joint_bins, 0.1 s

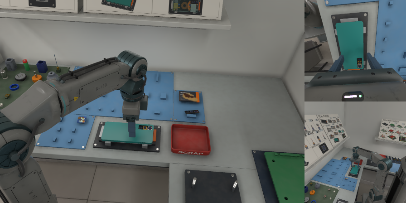R joints 71 -7 26 105 2 82 -127, 312 -235 49, -3 -1 -100, 99 -15 -2, 72. Torso joints 159. Base. Camera -253 -221 666, 73 -9 -67, -10 -99 3

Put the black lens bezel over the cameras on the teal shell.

126 141 129 114 119 134 130 156 128 128 128 128
